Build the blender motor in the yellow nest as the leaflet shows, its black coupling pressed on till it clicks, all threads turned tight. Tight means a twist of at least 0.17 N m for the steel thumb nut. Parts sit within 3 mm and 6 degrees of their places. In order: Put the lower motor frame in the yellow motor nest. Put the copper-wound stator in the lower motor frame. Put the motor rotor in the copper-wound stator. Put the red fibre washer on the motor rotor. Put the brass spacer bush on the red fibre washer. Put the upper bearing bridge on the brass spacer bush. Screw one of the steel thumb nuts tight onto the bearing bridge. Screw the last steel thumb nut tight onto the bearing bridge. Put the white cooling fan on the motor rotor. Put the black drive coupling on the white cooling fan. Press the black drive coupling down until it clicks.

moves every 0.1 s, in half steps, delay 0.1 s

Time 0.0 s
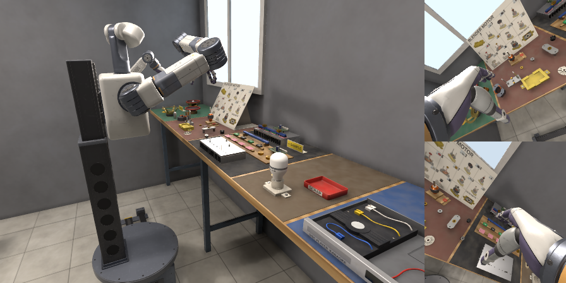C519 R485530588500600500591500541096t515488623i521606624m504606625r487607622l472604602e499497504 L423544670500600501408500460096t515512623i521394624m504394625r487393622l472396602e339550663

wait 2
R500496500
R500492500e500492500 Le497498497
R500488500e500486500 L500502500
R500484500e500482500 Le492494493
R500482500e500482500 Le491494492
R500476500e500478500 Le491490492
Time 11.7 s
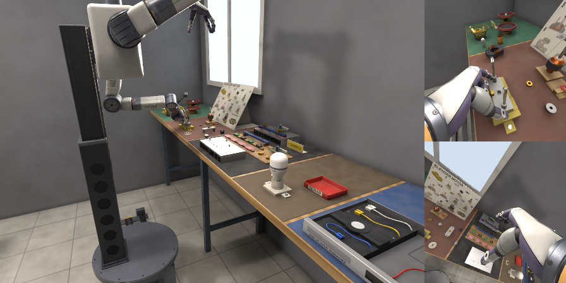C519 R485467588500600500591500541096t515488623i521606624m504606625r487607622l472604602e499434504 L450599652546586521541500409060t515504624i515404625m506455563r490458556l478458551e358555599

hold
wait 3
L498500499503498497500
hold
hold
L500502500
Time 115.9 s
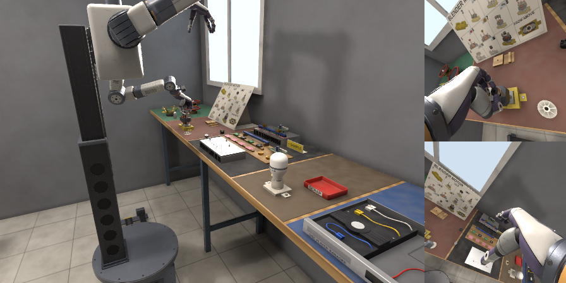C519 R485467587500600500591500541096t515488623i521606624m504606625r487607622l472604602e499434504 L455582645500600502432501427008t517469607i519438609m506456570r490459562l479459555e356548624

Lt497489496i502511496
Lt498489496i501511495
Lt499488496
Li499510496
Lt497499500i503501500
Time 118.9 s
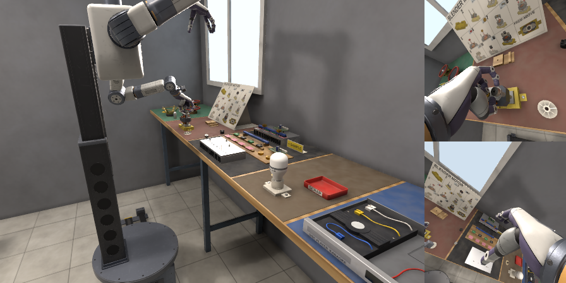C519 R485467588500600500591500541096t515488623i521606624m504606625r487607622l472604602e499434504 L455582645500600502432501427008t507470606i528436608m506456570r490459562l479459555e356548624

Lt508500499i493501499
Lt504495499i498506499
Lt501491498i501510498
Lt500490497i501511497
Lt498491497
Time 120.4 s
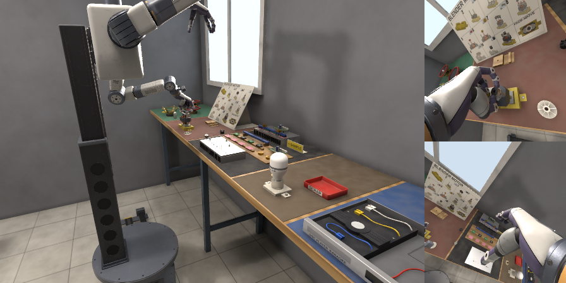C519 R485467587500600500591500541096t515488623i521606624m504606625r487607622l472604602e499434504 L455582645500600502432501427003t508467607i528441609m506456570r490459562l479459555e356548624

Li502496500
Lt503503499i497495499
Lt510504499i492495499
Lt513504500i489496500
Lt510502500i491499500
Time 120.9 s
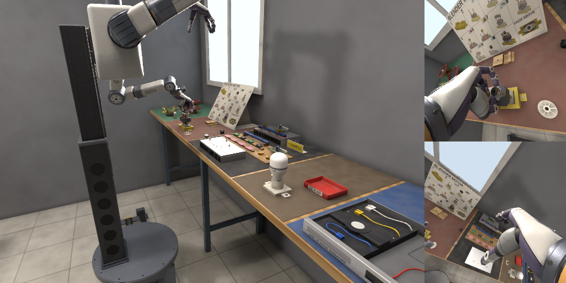C519 R485467588500600500591500541096t515488623i521606624m504606625r487607622l472604602e499434504 L455582645500600502432501427009t510470606i526435608m506456570r490459562l479459555e356548624

Lt505497499i495504499
Lt501493498i499509498
Lt500490497i501511497
Lt499491498i502510497
Lt498491497
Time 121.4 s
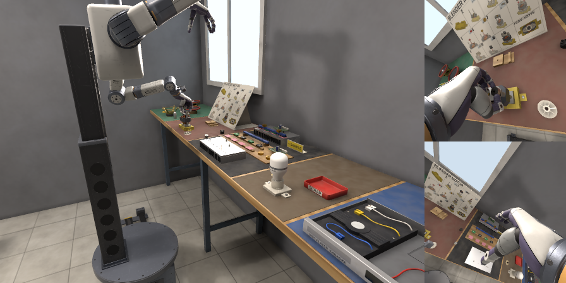C519 R485467588500600500591500541096t515488623i521606624m504606625r487607622l472604602e499434504 L455582645500600502432501427008t519470606i518438608m506456570r490459562l479459555e356548624

Lt497491497i503509496
Lt497490496
Lt497490496i503510495
Lt497489496i503510496
Li502511496
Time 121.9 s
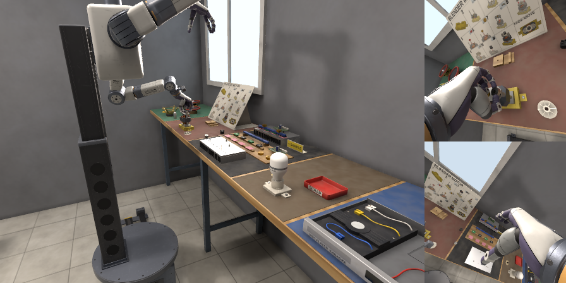C519 R485467587500600500591500541096t515488623i521606624m504606625r487607622l472604602e499434504 L455582645500600502432501427007t515469607i521438609m506456570r490459562l479459555e356548624

Lt498488496i500511496
hold
Lt497498499i502501499
Lt496501499i503498499
Li503497500
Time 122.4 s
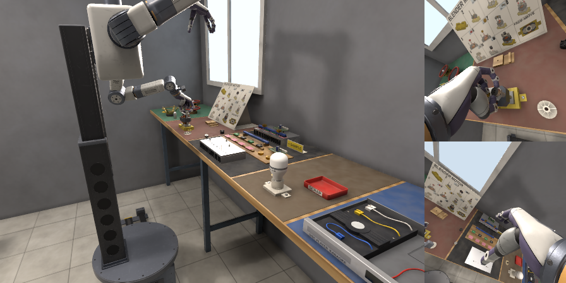C519 R485467587500600500591500541096t515488623i521606624m504606625r487607622l472604602e499434504 L455582645500600502432501427003t507467607i528441609m506456570r490459562l479459555e356548624

Lt501503500i500496500
Lt507504500i494495500
Lt512504500i489496500
Lt512503500i489497500
Lt508499500i494502500
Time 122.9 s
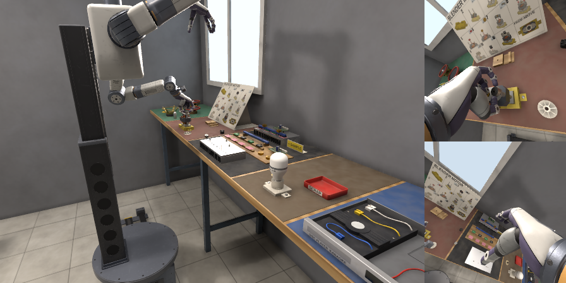C519 R485467588500600500591500541096t515488623i521606624m504606625r487607622l472604602e499434504 L455582645500600502432501427011t512471606i524434609m506456570r490459562l479459555e356548624

Lt503494498i499507498
Lt500490497i501511497
Lt498491497i502510496
hold
Lt498491497
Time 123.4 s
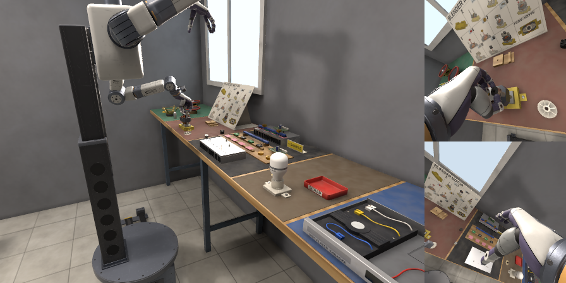C519 R485467588500600500591500541096t515488623i521606624m504606625r487607622l472604602e499434504 L455582645500600502432501427008t519470606i518438608m506456570r490459562l479459555e356548624

Lt498491497i503510496
Lt497490496
Lt497489496i503510496
L500502500t497489496i502510496
Lt498488496i501511496
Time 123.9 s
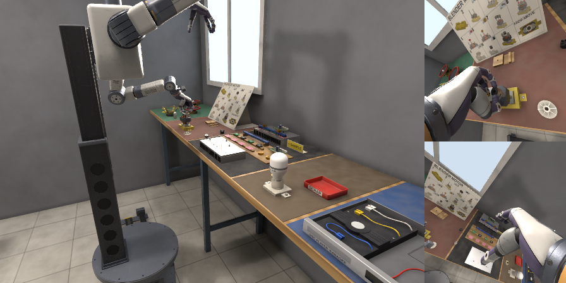C519 R485467588500600500591500541096t515488623i521606624m504606625r487607622l472604602e499434504 L455582645500600502432501427007t514469607i523438609m506456570r490459562l479459555e356548624

hold
Lt497497500i502502500
Lt497500500i503499500
Lt496502499i503497499
Lt499503499i501497499
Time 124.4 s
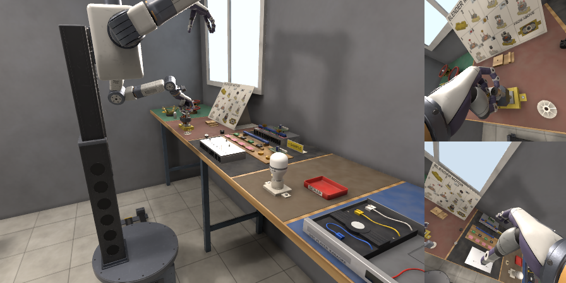C519 R485467587500600500591500541096t515488623i521606624m504606625r487607622l472604602e499434504 L455582645500600502432501427004t507467607i529441609m506456570r490459562l479459555e356548624

Lt505503500i496495500
Lt511503500i491495500
Lt513503500i489496500
Lt509501500i492500500
Lt504497499i497505499
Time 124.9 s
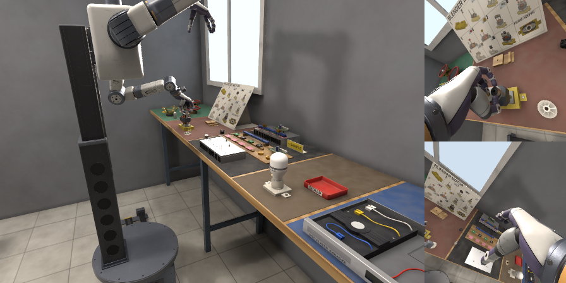C519 R485467588500600500591500541096t515488623i521606624m504606625r487607622l472604602e499434504 L455582645500600502432501427012t516471606i521434608m506456570r490459562l479459555e356548624

Lt501492498i500510498
Lt500490497i501511497
Lt498491497
Lt498491497i502509496
Lt497491497i503509496
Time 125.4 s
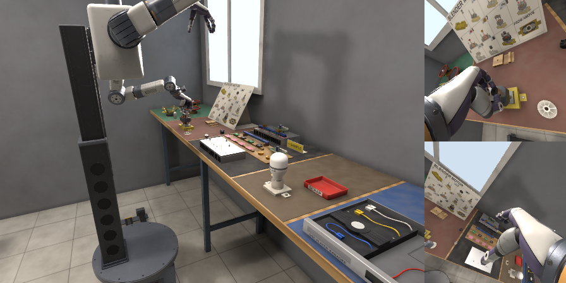C519 R485467587500600500591500541096t515488623i521606624m504606625r487607622l472604602e499434504 L455582645500600502432501427008t518469607i518438609m506456570r490459562l479459555e356548624

Lt497490496i504510496
Lt497490496
Lt497489496i502511496
Lt498488496i501511496
hold
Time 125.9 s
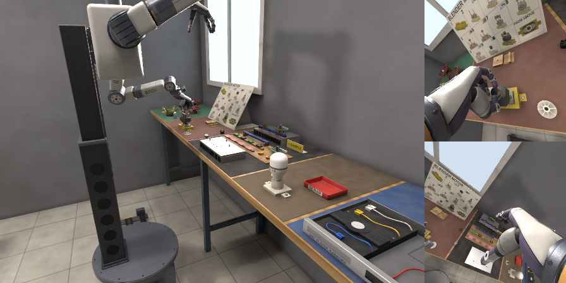C519 R485467587500600500591500541096t515488623i521606624m504606625r487607622l472604602e499434504 L455582645500600502432501427006t511468607i524439609m506456570r490459562l479459555e356548624

Lt501488496i499510495
Lt497499499i503501499
Lt496502499i503498499
Li502496500
Lt502503500i498495500
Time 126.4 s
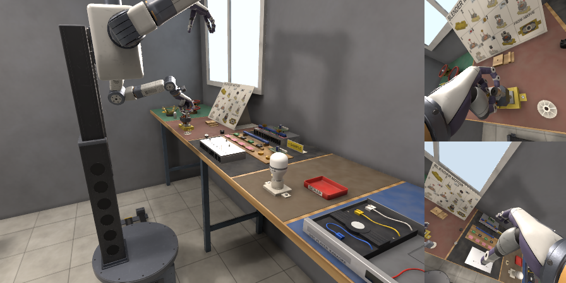C519 R485467588500600500591500541096t515488623i521606624m504606625r487607622l472604602e499434504 L455582645500600502432501427005t506468606i530440608m506456570r490459562l479459555e356548624

Lt509504500i493495500
Lt513504500i489496500
Lt511502500i490499500
Lt506498499i495503499
Lt502493498i499508498
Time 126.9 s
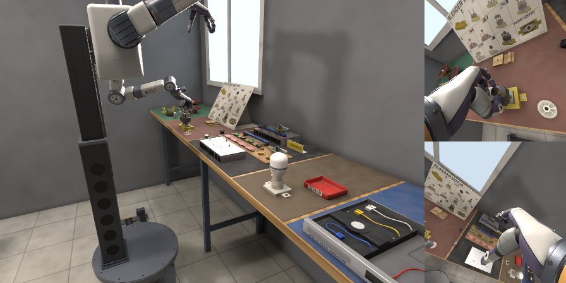C519 R485467588500600500591500541096t515488623i521606624m504606625r487607622l472604602e499434504 L455582645500600502432501427012t519472606i518434609m506456570r490459562l479459555e356548624

Lt500490497i501511497
Lt499491498i502510497
Lt498491498
Li503509496
Lt497491496
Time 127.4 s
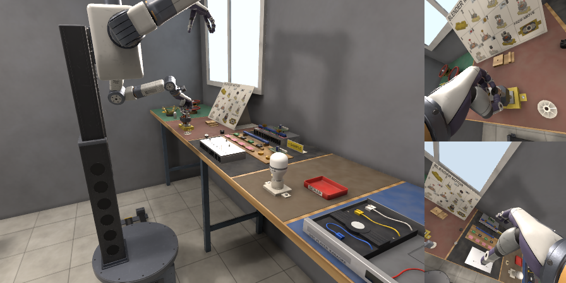C519 R485467587500600500591500541096t515488623i521606624m504606625r487607622l472604602e499434504 L455582645500600502432501427007t518469607i518438609m506456570r490459562l479459555e356548624

Lt497490496i503510496
Lt497489496i503511496
Lt497489496
Lt499488496
Li499510495
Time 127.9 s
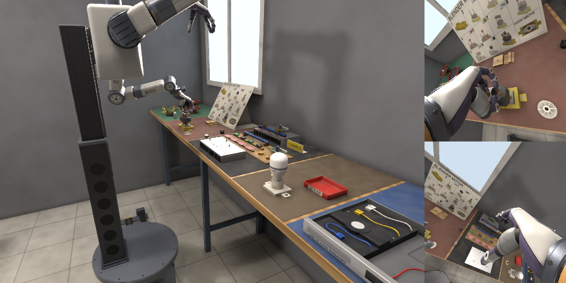C519 R485467587500600500591500541096t515488623i521606624m504606625r487607622l472604602e499434504 L455582645500600502432501427005t510468607i526440609m506456570r490459562l479459555e356548624

Lt498498499i503502499
Lt496501499i503499499
Lt496502500i502497500
Lt500503500i500496500
Lt506503500i495495500
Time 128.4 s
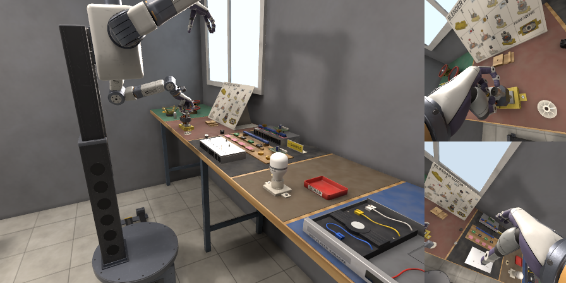C519 R485467588500600500591500541096t515488623i521606624m504606625r487607622l472604602e499434504 L455582645500600502432501427006t505468606i530439608m506456570r490459562l479459555e356548624

Lt511504500i490495500
Lt512503500i489497500
Lt508500500i493501500
Lt504495499i498506499
Lt501491497i501511497
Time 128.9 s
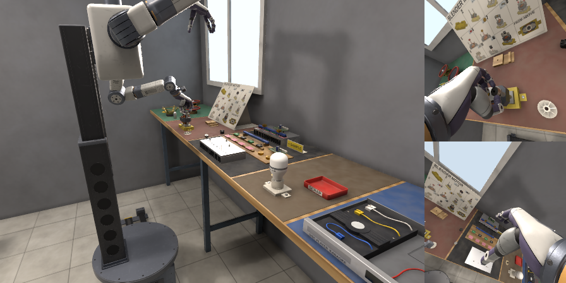C519 R485467588500600500591500541096t515488623i521606624m504606625r487607622l472604602e499434504 L455582645500600502432501427011t519472606i518435608m506456570r490459562l479459555e356548624

Lt500490497i501511497
Lt498491497i501509497
Li502509496
Lt497491496i503509495
Lt497490496i504510496
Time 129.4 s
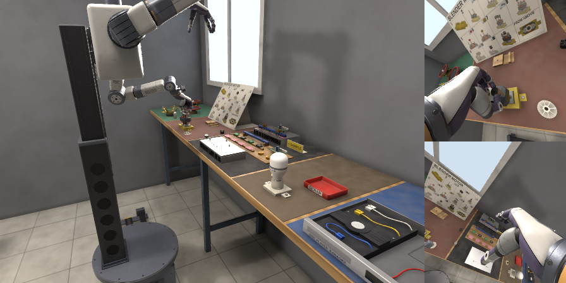C519 R485467587500600500591500541096t515488623i521606624m504606625r487607622l472604602e499434504 L455582645500600502432501427008t518469607i518438609m506456570r490459562l479459555e356548624

Lt497490496i504510496
Lt497489496
Lt498488496i501511496
Lt499488496
hold
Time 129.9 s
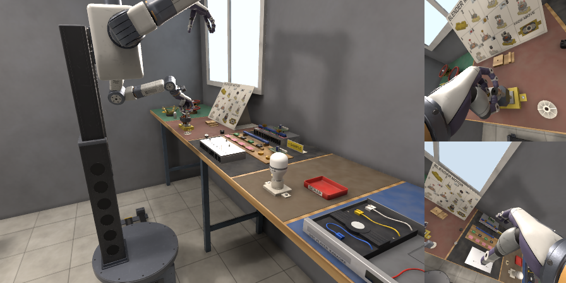C519 R485467587500600500591500541096t515488623i521606624m504606625r487607622l472604602e499434504 L455582645500600502432501427005t510468607i527440609m506456570r490459562l479459555e356548624

Lt497500499i502500499
Lt496502499i503497499
Lt498503500
Lt503503500i497495500
Lt510503500i492495501
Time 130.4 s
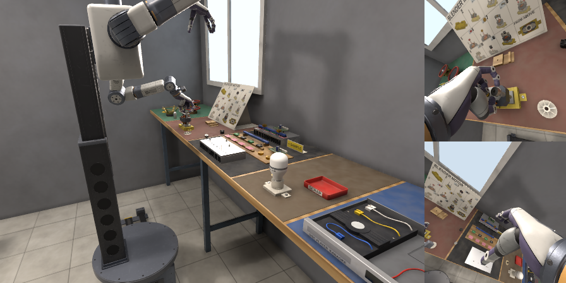C519 R485467588500600500591500541096t515488623i521606624m504606625r487607622l472604602e499434504 L455582645500600502432501427007t505469606i530438608m506456570r490459562l479459555e356548624

Lt512503499i488496500
Lt510501500i491499500
Lt505498499i496504499
Lt502493499i500509498
Lt500490497i501511497
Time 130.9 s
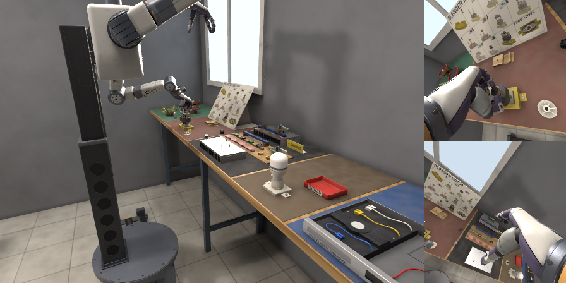C519 R485467588500600500591500541096t515488623i521606624m504606625r487607622l472604602e499434504 L455582645500600502432501427010t519471606i518436608m506456570r490459562l479459555e356548624

Lt498491498
Lt498491497i502509496
Lt498491497i503509496
Lt497491496
Lt497490496i503510496
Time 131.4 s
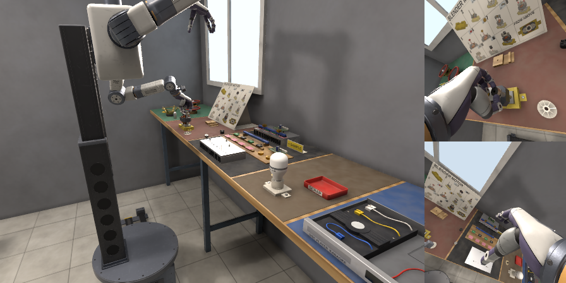C519 R485467587500600500591500541096t515488623i521606624m504606625r487607622l472604602e499434504 L455582645500600502432501427007t517469607i519438609m506456570r490459562l479459555e356548624

Lt497489496i503510496
Lt498489496i503511496
Lt499488496
Lt500488496i498510495
Lt497498499i501501499
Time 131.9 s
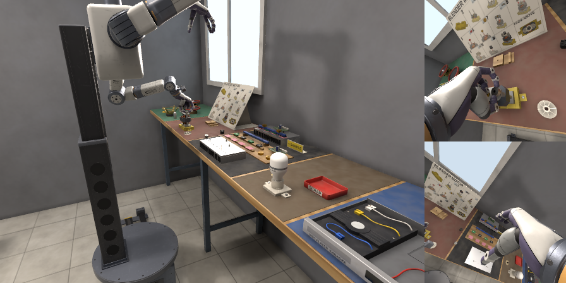C519 R485467587500600500591500541096t515488623i521606624m504606625r487607622l472604602e499434504 L455582645500600502432501427004t509467607i528441609m506456570r490459562l479459555e356548624

Lt496502500i502498500
Li503497500
Lt501503500i499496500
Lt507503500i494495500
L500500500t512504500i489495500
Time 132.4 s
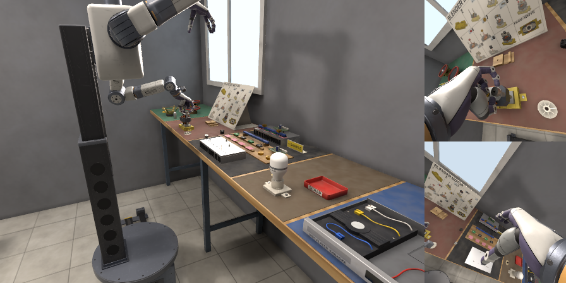C519 R485467588500600500591500541096t515488623i521606624m504606625r487607622l472604602e499434504 L455582645500600502432501427008t506469607i529437609m506456570r490459562l479459555e356548624

Lt512503500i490497500
Lt508499499i494502499
Lt503494498i499507498
Lt500490497i501511497
Lt498490497i501510497
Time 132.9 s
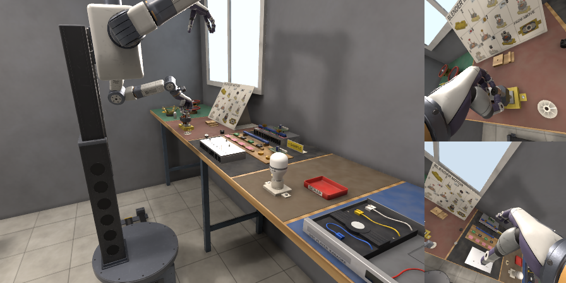C519 R485467588500600500591500541096t515488623i521606624m504606625r487607622l472604602e499434504 L455583645500600502432501427009t520470606i518437608m506456570r490459562l479459555e356548624

Li501509497
Lt497491497i502509496
Lt497491496i503510496
Lt497490496i504510496
Lt497489496
Lt497489496i502510496
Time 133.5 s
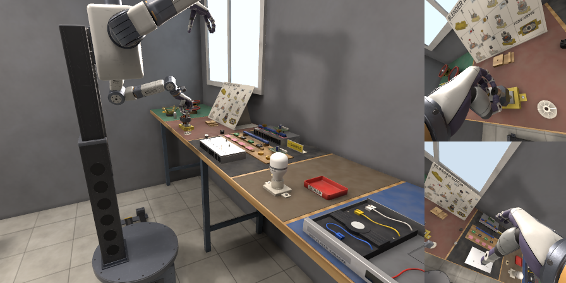C519 R485467587500600500591500541096t515488623i521606624m504606625r487607622l472604602e499434504 L455582645500600502432501427007t515469607i521438609m506456570r490459562l479459555e356548624

Lt499488496i501510496
Lt500488496i500511496
Lt497497499i503502499
Lt497500499i503499499
Lt496502499i503497499
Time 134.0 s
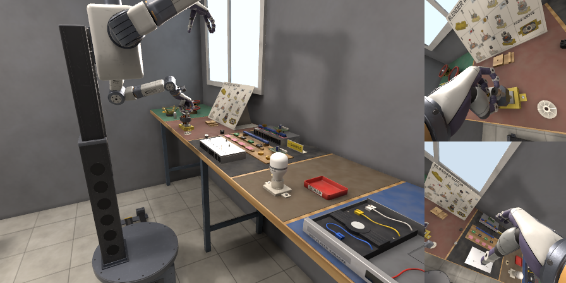C519 R485467587500600500591500541096t515488623i521606624m504606625r487607622l472604602e499434504 L455582645500600502432501427003t508467607i528441609m506456570r490459562l479459555e356548624

Lt499502500i501497500
Lt504503500i496495500
Lt511504500i491495500
Lt512503500i488496500
Lt509501500i492500500
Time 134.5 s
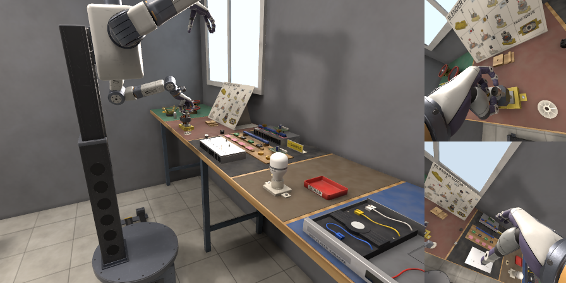C519 R485467588500600500591500541096t515488623i521606624m504606625r487607622l472604602e499434504 L455583645500600502432501427010t511470606i526435608m506456570r490459562l479459555e356548624

Lt504496499i496505499
Lt501492498i500510498
Lt501490497i502511497
Lt499491497
Lt498491497
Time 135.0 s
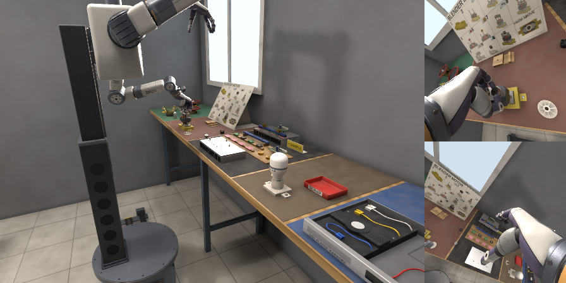C519 R485467588500600500591500541096t515488623i521606624m504606625r487607622l472604602e499434504 L455582645500600502432501427008t519470606i518438608m506456570r490459562l479459555e356548624

Lt497491496i502509496
Lt497491496i503510496
Lt497490496i504510496
Lt497489496
Lt498488496i501511496
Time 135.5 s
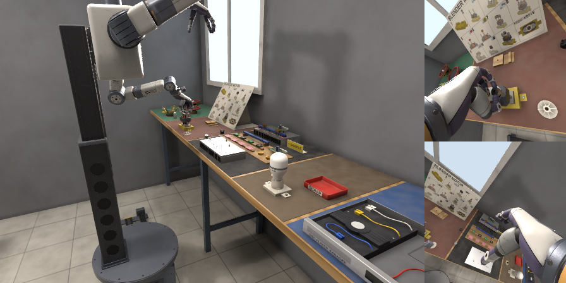C519 R485467588500600500591500541096t515488623i521606624m504606625r487607622l472604602e499434504 L455582645500600502432501427007t514469607i522438609m506456570r490459562l479459555e356548624

Lt499488496i500511496
hold
Lt497499499i502501499
Lt496502499i502497499
Li502496500
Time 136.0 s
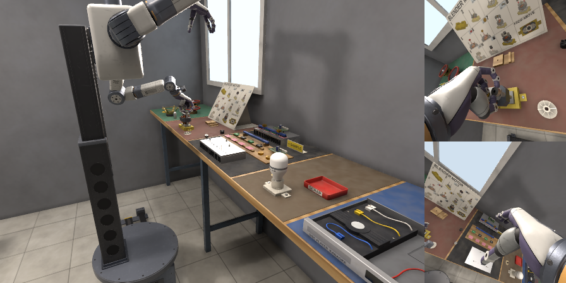C519 R485467587500600500591500541096t515488623i521606624m504606625r487607622l472604602e499434504 L455582645500600502432501427003t508467607i529442609m506456570r490459562l479459555e356548624

Lt502503500i498495500
Lt509503500i493495500
Lt513503500i489496500
Lt511502500i490499500
Lt506498499i495503499
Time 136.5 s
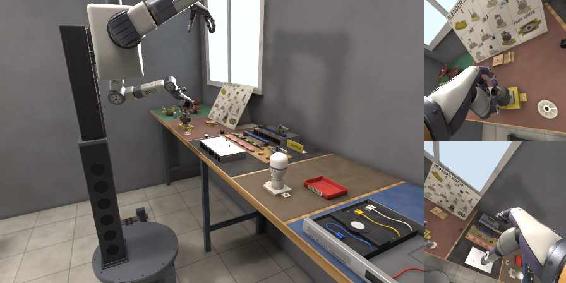C519 R485467588500600500591500541096t515488623i521606624m504606625r487607622l472604602e499434504 L455583645500600502432501427011t514471606i523434609m506456570r490459562l479459555e356548624

Lt502494498i499508498
Lt500490498i501511497
Lt499491498i502510497
Lt498491498
Lt497491497
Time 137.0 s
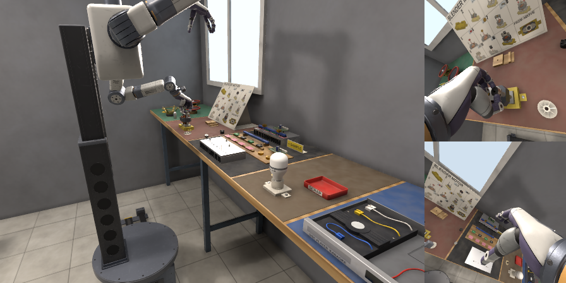C519 R485467588500600500591500541096t515488623i521606624m504606625r487607622l472604602e499434504 L455582645500600502432501427008t519470606i518438609m506456570r490459562l479459555e356548624

Lt497491496i503509496
Lt496490496i503510496
Lt496489496i503510496
Lt496489496i502511496
Lt498488496i502511496
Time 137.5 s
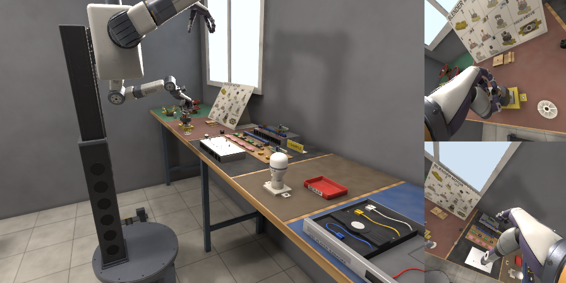C519 R485467587500600500591500541096t515488623i521606624m504606625r487607622l472604602e499434504 L455582645500600502432501427007t515469607i522438609m506456570r490459562l479459555e356548624

Lt498488496
Lt495497499i503502499
Lt494500499i502498499
Lt494502499i502497499
Lt499502500i500496500
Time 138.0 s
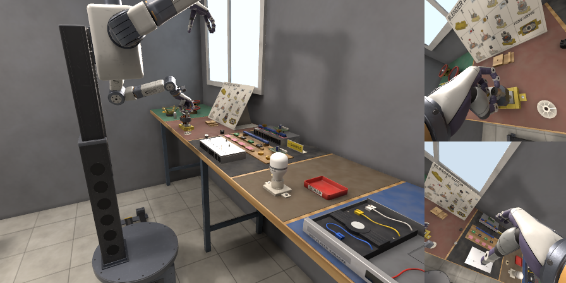C519 R485467587500600500591500541096t515488623i521606624m504606625r487607622l472604602e499434504 L455582644500600502432501427004t507467607i529441609m506456570r490459562l479459555e356548624

Lt506503500i495495500
Lt512503500i490495500
Lt513503500i489497500
Lt508500499i493501499
Lt504495499i498506499
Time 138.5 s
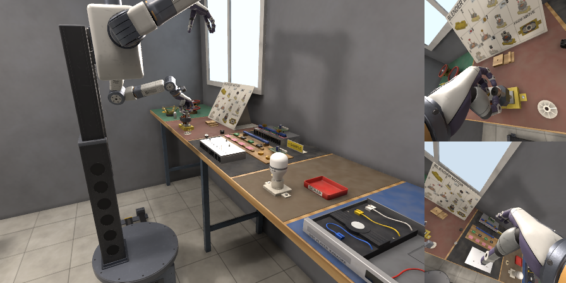C519 R485467588500600500591500541096t515488623i521606624m504606625r487607622l472604602e499434504 L455582645500600502432501427012t516472607i520433609m506456570r490459562l479459555e356548624

Lt501491497i501511497
Lt500490497i501511497
Lt498491497
Lt497491497i502509497
Li503509496
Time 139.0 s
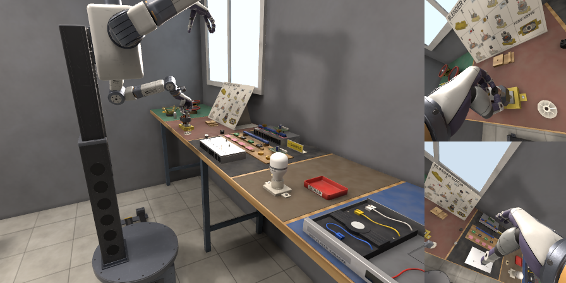C519 R485467587500600500591500541096t515488623i521606624m504606625r487607622l472604602e499434504 L455582645500600502432501427008t519470607i518438609m506456570r490459562l479459555e356548624

Lt496490496i504510496
Lt496489496i504510496
Lt495489496
Lt496488496i501511495
Lt497488496
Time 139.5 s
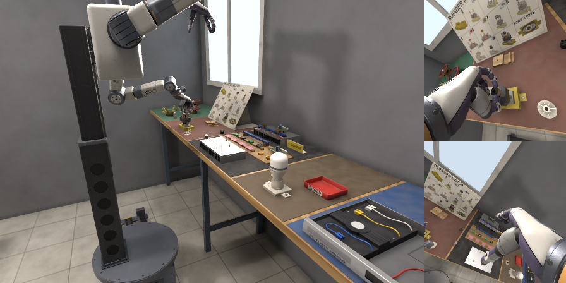C519 R485467587500600500591500541096t515488623i521606624m504606625r487607622l472604602e499434504 L455582645500600502432501427006t513469607i525439609m506456570r490459562l479459555e356548624

Lt499488496
Lt499493497i499506497
Lt495498498i501501499
Lt493501499i503497500
Lt496502499i502496500
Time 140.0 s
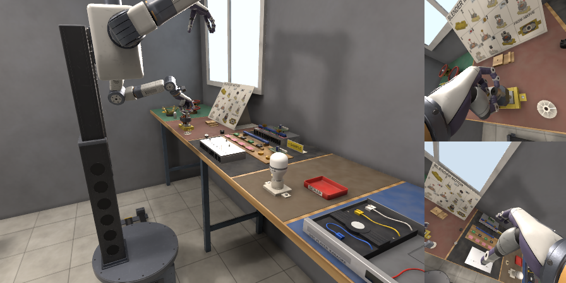C519 R485467587500600500591500541096t515488623i521606624m504606625r487607622l472604602e499434504 L455582644500600502432501427004t508467607i529441608m506456570r490459562l479459555e356548624

Lt503503500i497495500
Lt509503500i492495500
Lt512503500i490496500
Lt499500500i501500500
Lt500501500i499500500m500501502r500500502l500501501
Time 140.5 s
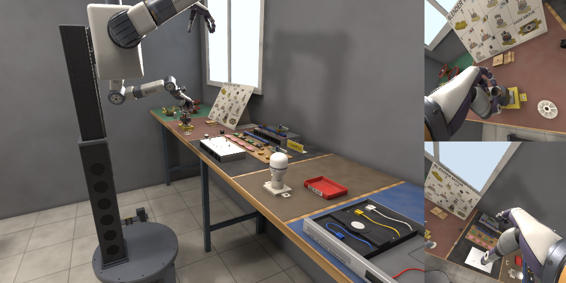C519 R485467588500600500591500541096t515488623i521606624m504606625r487607622l472604602e499434504 L455582645500600502432501427012t515472606i521433609m506456570r490459562l479459555e356548624

Lt502502500i495499499m500501504l500502503
Lr500500502
L501500498t504495500i497506499r500501503l501501503
Lt502495500i500505500m500500501
L503500497t501496500i500505500
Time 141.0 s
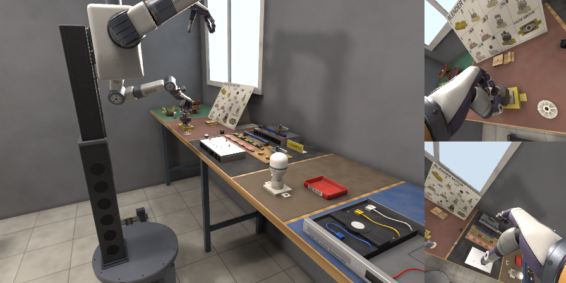C519 R485467588500600500591500541096t515488623i521606624m504606625r487607622l472604602e499434504 L455582645500600502432501427010t517471607i518436608m506457574r490460565l479461559e356548624

Lt500499498i500503498
L501500498500504500500t501491495i502510494m500500497r500499498l500499498
L500500500500512500500t502483491i503516490r500500497l501500497
L500498500500520500500t502482491i503517490m500500497r500500497l501500497
L500498500500524500500t502481491i504519490m500500497r500500497l501500497
